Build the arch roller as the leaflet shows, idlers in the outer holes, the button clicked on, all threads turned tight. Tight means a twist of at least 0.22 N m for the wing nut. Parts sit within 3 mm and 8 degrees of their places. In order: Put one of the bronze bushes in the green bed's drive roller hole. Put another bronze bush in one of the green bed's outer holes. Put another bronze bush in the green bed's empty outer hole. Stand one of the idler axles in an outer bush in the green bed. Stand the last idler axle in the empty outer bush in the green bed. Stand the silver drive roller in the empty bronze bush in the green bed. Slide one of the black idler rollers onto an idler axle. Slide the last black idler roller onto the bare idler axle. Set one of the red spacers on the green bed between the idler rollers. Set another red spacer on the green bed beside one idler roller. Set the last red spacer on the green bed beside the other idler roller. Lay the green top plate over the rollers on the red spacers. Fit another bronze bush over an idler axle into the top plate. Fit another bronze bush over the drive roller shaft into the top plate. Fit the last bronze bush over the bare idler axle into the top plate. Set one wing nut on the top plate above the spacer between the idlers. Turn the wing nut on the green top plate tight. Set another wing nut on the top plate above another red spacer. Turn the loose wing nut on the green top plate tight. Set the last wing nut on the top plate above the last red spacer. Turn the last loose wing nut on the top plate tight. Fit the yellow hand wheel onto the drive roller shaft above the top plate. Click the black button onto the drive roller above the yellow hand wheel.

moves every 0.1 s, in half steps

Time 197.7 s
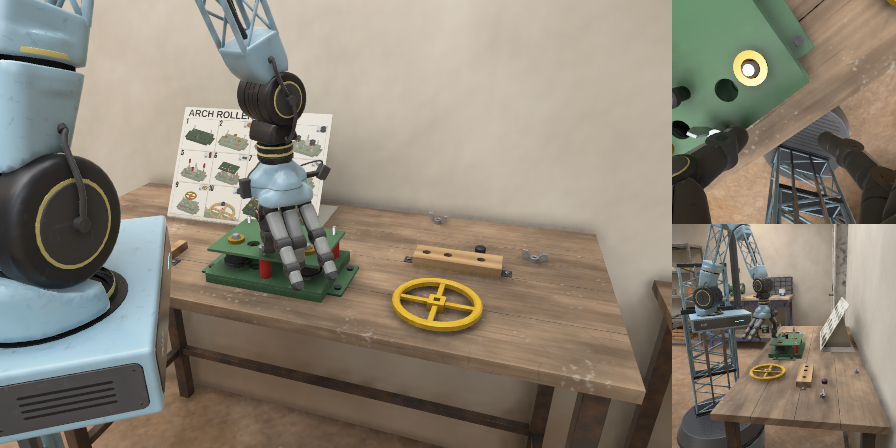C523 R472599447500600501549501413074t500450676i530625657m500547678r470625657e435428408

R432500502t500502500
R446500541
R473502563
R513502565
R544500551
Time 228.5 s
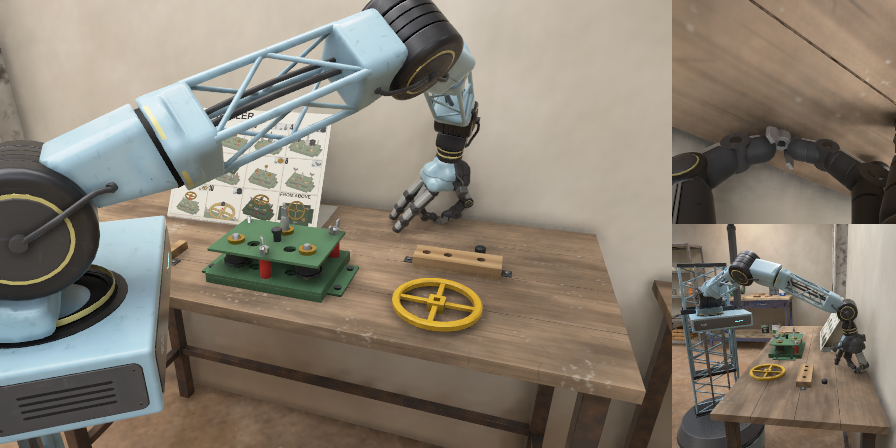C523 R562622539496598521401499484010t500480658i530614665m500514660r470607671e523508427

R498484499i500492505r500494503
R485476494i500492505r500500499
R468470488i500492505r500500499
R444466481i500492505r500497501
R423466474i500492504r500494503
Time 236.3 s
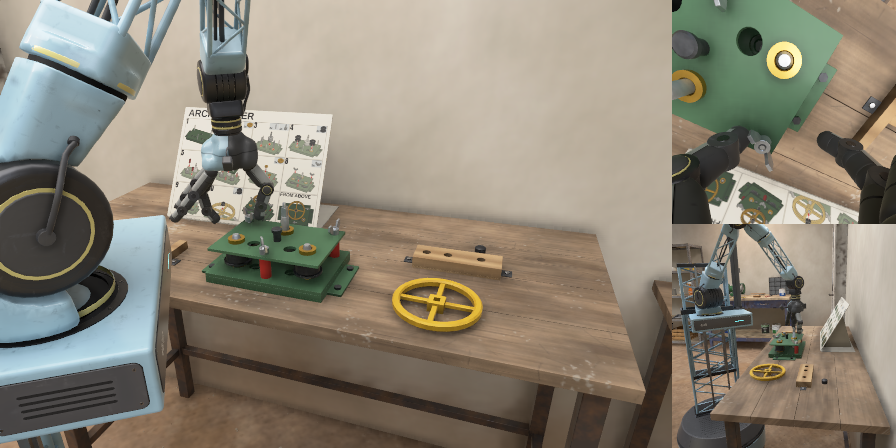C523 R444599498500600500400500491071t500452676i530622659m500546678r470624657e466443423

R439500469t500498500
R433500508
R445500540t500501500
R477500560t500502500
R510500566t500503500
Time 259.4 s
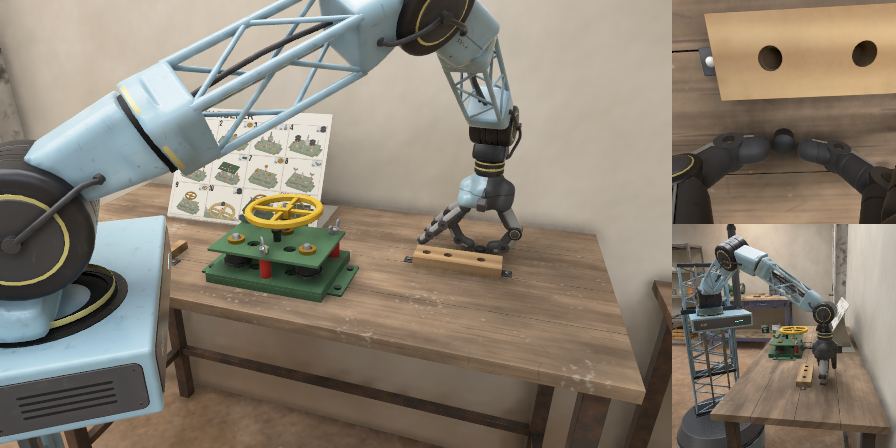C523 R578622497500600500409500542025t500474658i530625657m500523660r470624657e522493415

Rt500502500m500495500
Rt500503500m500495500
Rt500503500m500495500
Rt500504500m500495500
Rt500499500m500499500
Rt500502498i500499501m500495497r500498502
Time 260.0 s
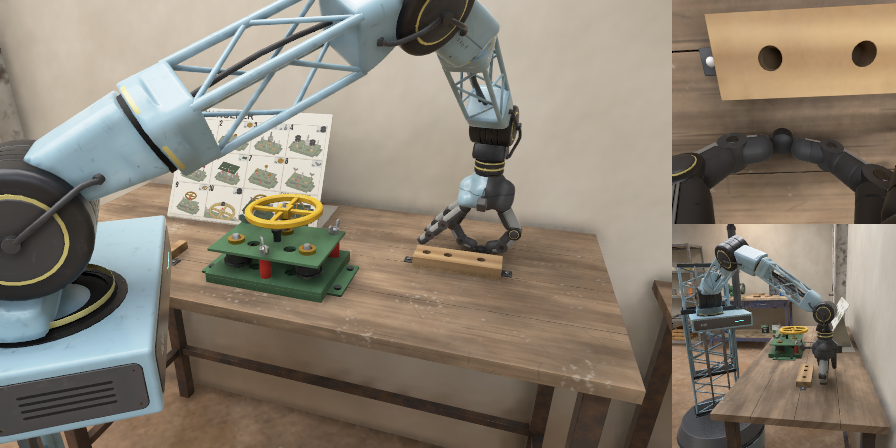C523 R578622497500600500409500542017t500477659i530625657m500517661r470624657e522493415

Ri500497502r500496504
Rt500504498i500496503m500495498r500495504
Rr500494505
Ri500495504m500495498r500495504
Rt500505498i500494505m500494497r500496503
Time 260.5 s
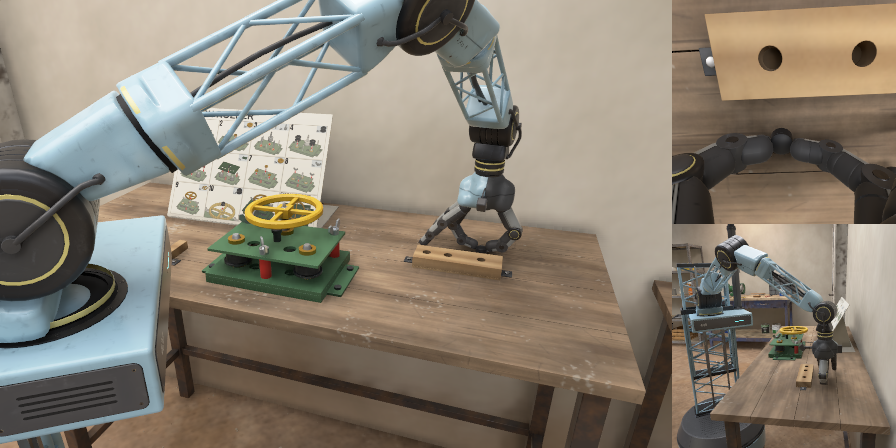C523 R578622497500600500409500542016t500477658i530620660m500516660r470618662e522493415

Rm500493497r500496503
R500500500t500506498i500495504m500492497r500496503
R500492500
R500482500t500507497i500496502m500490496r500497502
R498466499t500508497i500497502m500489495r500497502
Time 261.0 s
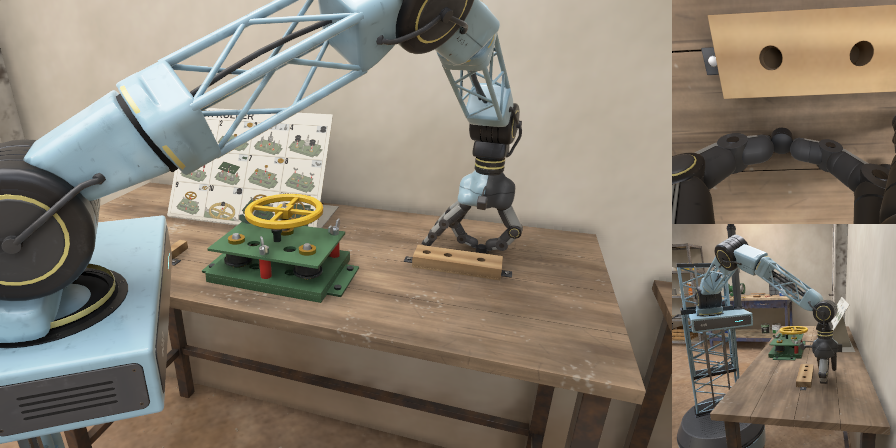C523 R578620498500600500409500542015t500478658i530613666m500516660r470613666e522492415

R494452499t500508496i500497502m500488494r500497502
R483432497i500498502m500487493r500497502
R467416497t500509495i500497502m500486492r500497502
R442406496
R418408494t500510495m500485492r500497502
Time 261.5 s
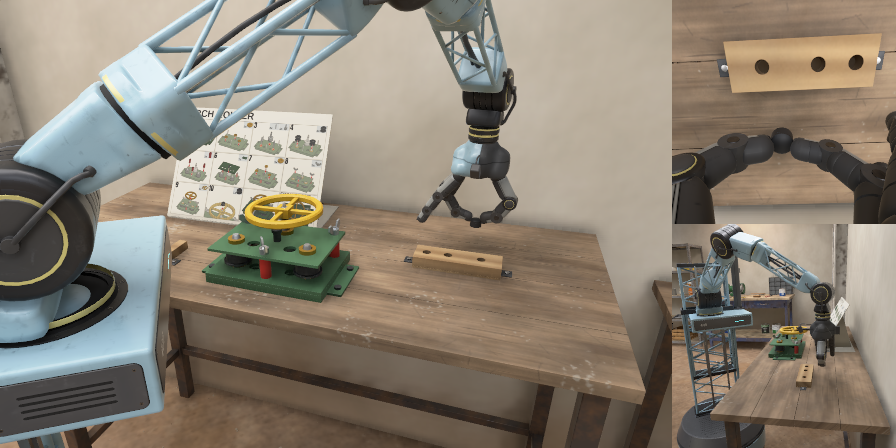C523 R571602497500600500409500542015t500478658i530608669m500516660r470609669e515478411

R398420492i500497501m500484491r500497502
R386434489
R379450490t500511494i500497502m500482491r500497502
R372462490
R370474489t500512493i500497502m500481489r500497502
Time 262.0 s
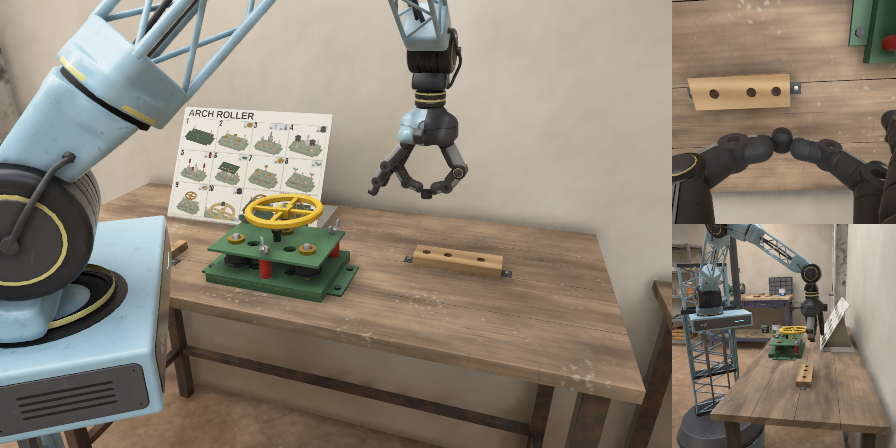C523 R541586494501600500409501542015t500478659i530605671m500516661r470605671e498456405

R367480490
R365486489t500513492i500496502m500480487r500498501
R365488489e440454488
R366488487t500514492i500497502m500478487r500498501
R368490488t500515491i500497501m500478486r500497501
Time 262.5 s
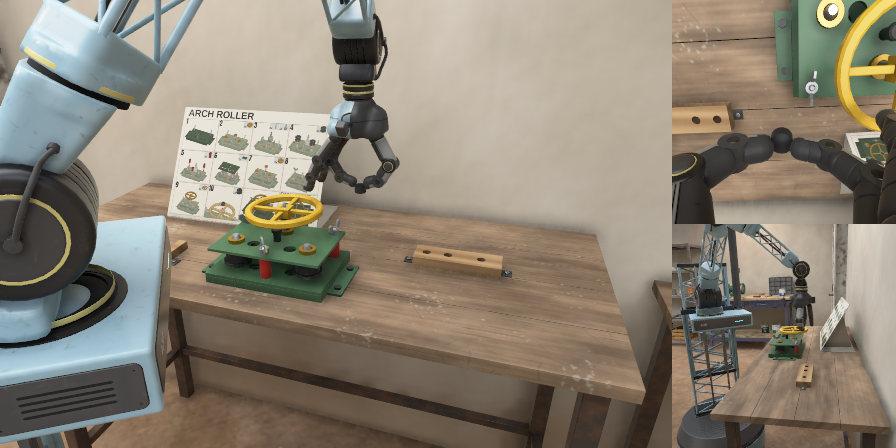C523 R510582492501600500409501543015t500478659i530601673m500516661r470603673e480442402

R370492489499498502500i500497501m500477485
R378494492t500516491i500497501r500496502
R394496492i500497501m500476485r500496502
R413500494501500503500
R437506493
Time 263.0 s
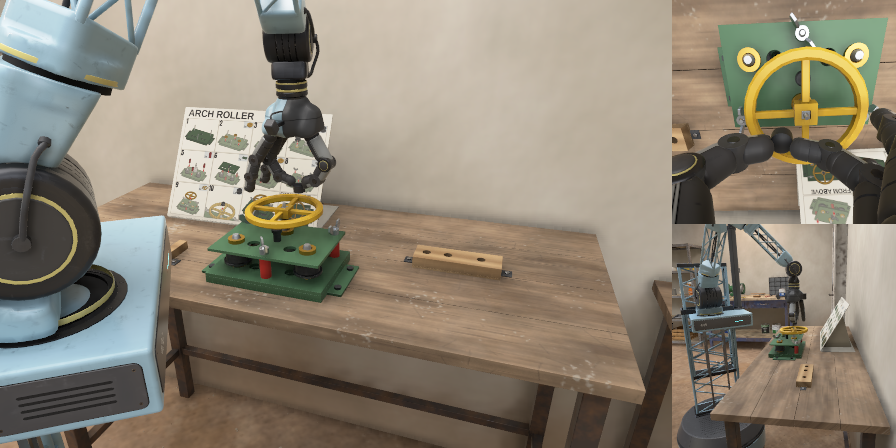C523 R477580489501600500409501542015t500478659i530596675m500516661r470597675e465434402

R456510496i500499501r500498501
R478512499
R493512500
hold
hold
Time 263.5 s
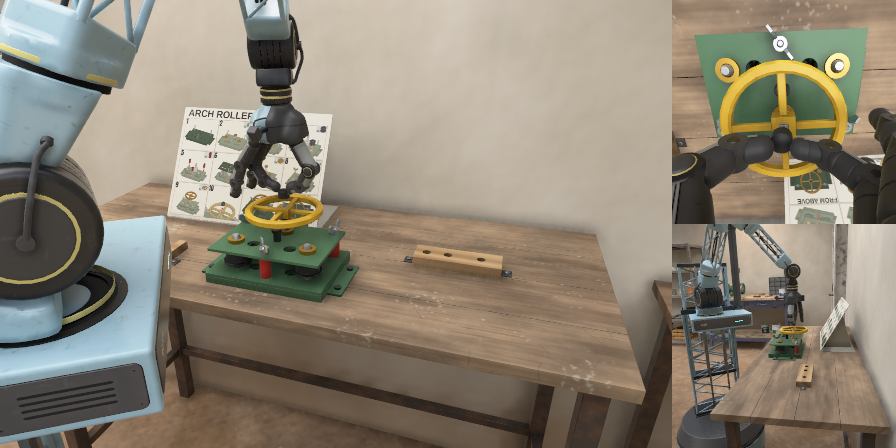C523 R471583488500600500409500542015t500478659i530595676m500516661r470595676e464434404

hold
hold
R499510502501500498500t500517490i500499500m500474483r500499500
R496518502499500497500t500518488m500473481
R496520502t500519488m500472481
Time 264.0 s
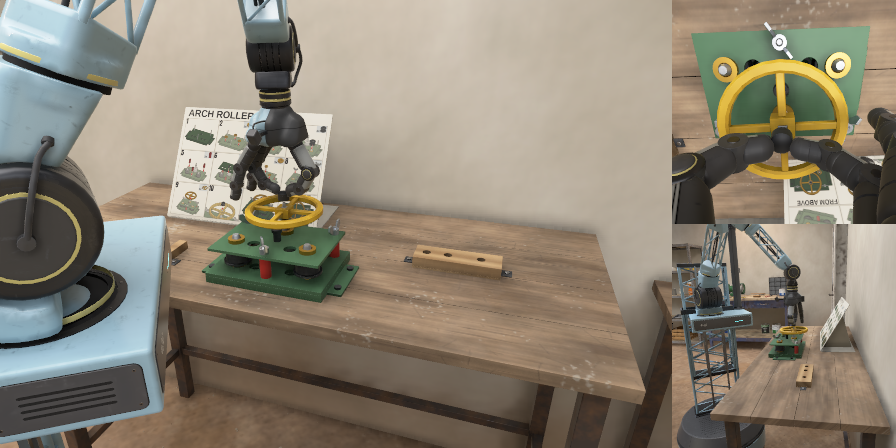C523 R470585488501600500409501542015t500478659i530594676m500516661r470594676e464435405

R500516500
R499514497
R500512500
R500512500
R500510500t500517489m500474482
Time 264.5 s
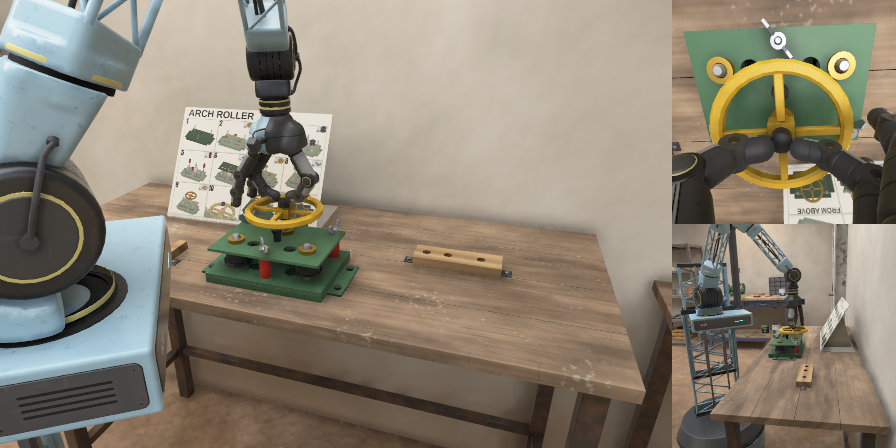C523 R470588489501600500409501542014t500479658i530594676m500516661r470594676e466436407

R500514500t500516491i500502500m500475484r500501499
R500520500t500515492i500503499m500477486r500503499
R501522498t500512494i500504498m500480489r500504498
R500524500500500500500t500510495i500505497m500484492r500506497
Rt500508497i500507496m500488495r500507496
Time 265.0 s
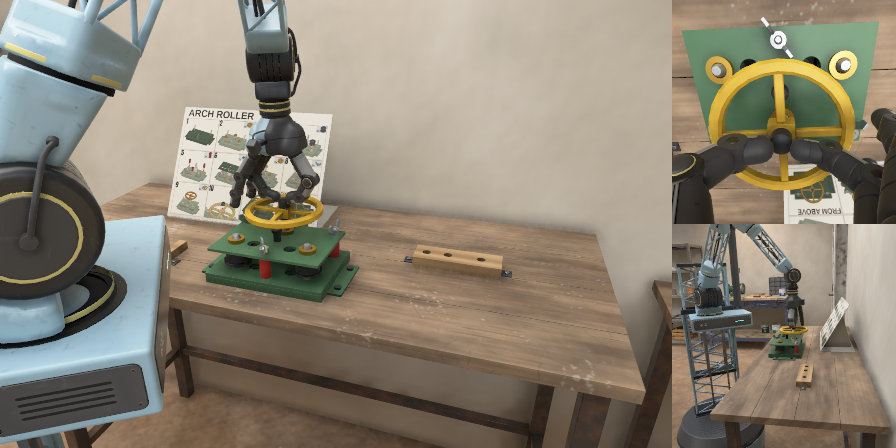C523 R470589489502600500409501542015t500478657i530598674m500516659r470598674e466436408

Rt500506499i500509495m500491498r500509495
R500514500t500504500i500510494m500494499r500510494
R498508499i500510494r500510494
R498502499i500509495r500509495
R500496500i500507496r500507496
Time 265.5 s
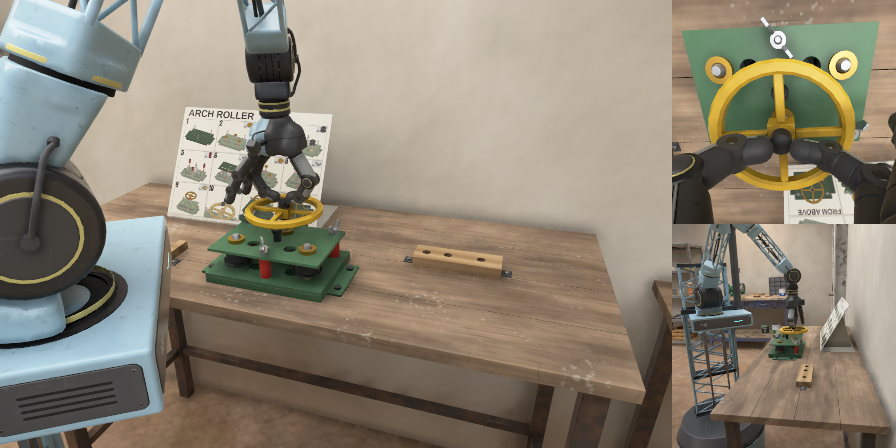C523 R470589489502600500409502542015t500477657i530612666m500516659r470612666e466436408

R501494498
R501494498
Ri500501499r500501499
R500494500
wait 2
Rm500496498
Rt500501499m500499499
R501498498t500499500m500501500
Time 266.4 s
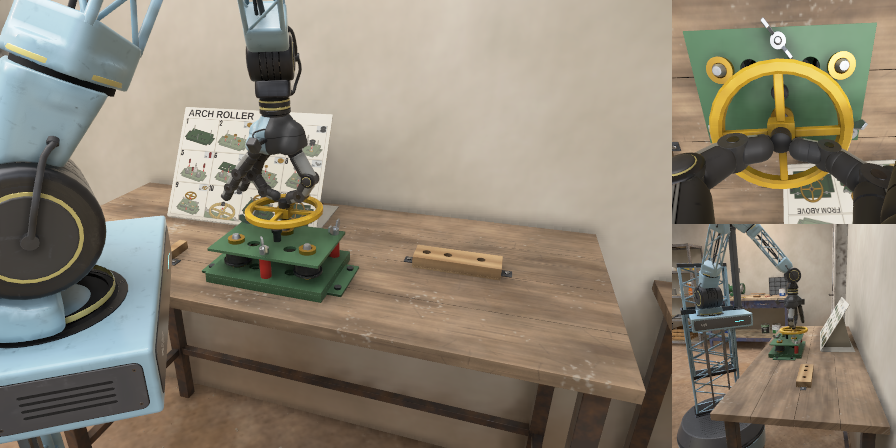C523 R470588489501600500409501542014t500478659i530617664m500515660r470616664e466436407

hold
Rt500498500m500501500
R500496500t500498500m500502500
R498482499t500497500i500502498m500505500r500502498
R498462499t500495500i500505496m500508500r500505496
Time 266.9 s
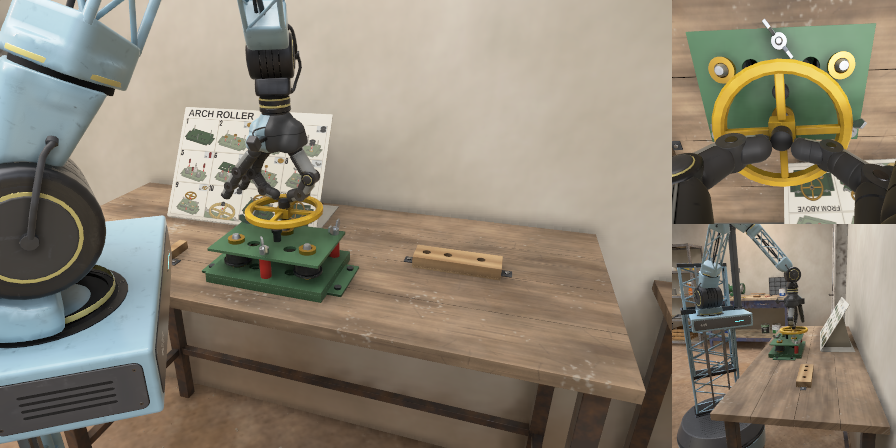C523 R470586488501600500409501542019t500476659i530617663m500518660r470617663e465435406

R498442499t500492500i500506495m500510500r500506495
R500430500t500490500i500506495m500511500r500506495
R501426498t500489502m500512500
R498432499t500488508m500512506r500503498
R498446499t500488513m500512511
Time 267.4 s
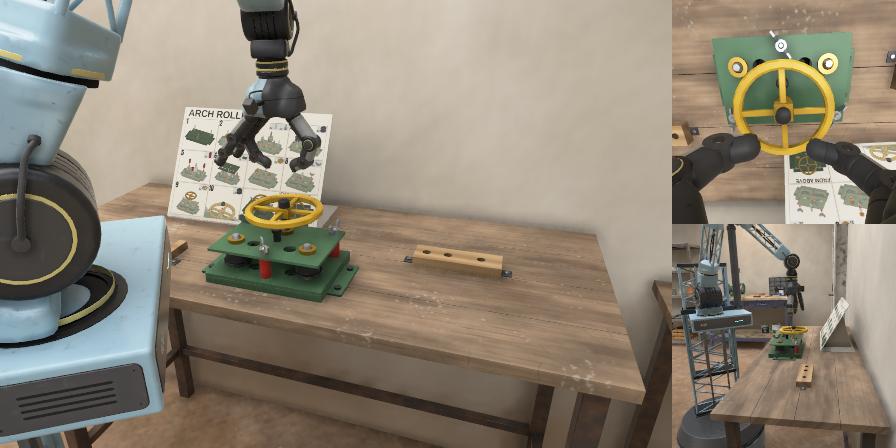C523 R470571488502600500409501542043t500465660i530623658m500532661r470623658e456429397

R500460500t500491510i500501499m500509510
R502474501t500496505
R500486500m500501502
R500494500t500498501
Rt500500499
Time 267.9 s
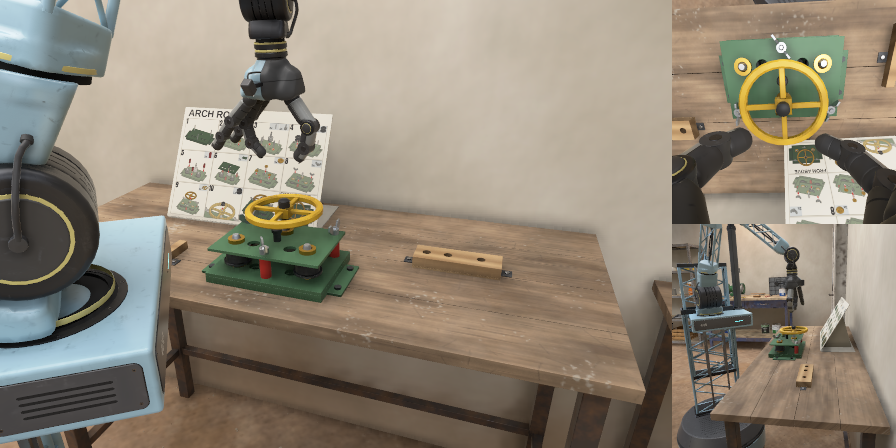C523 R470563489501600500409501542065t500454672i530625657m500543672r470625657e453428394

Rt500503497
Rt500503497
Rt500501499
hold
hold
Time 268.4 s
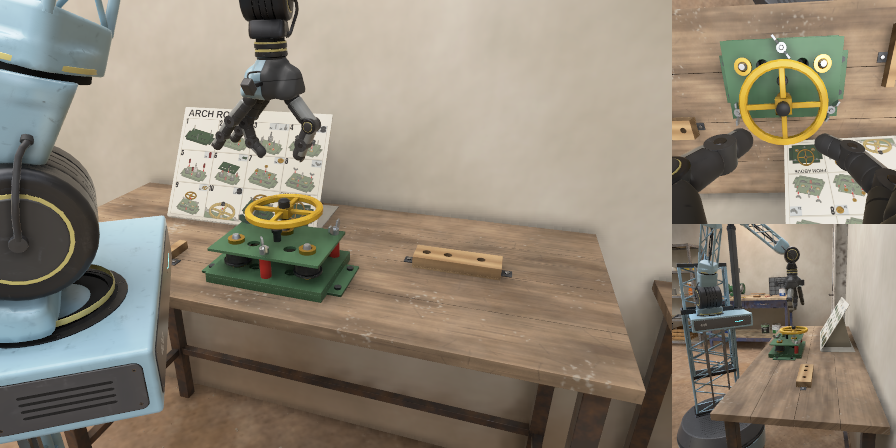C523 R470563489501600500409501542064t500456670i530625657m500542672r470625657e453428394

hold
hold
hold
hold
hold
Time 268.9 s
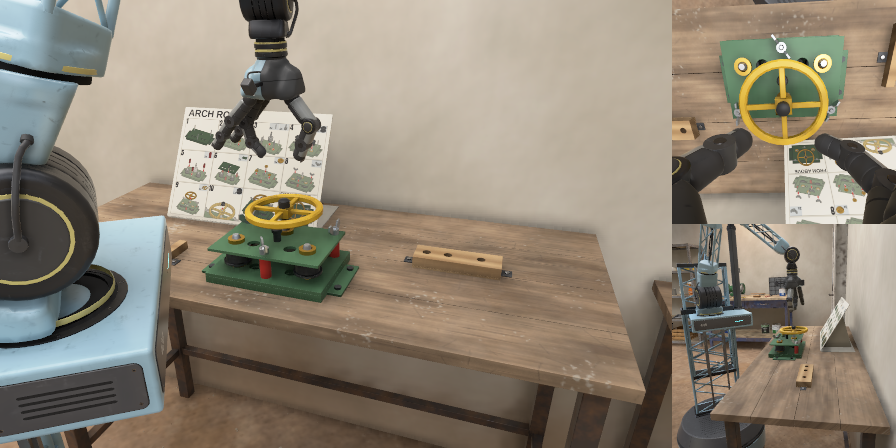C523 R470563489501600500409501542064t500455670i530625657m500542672r470625657e453428394

done
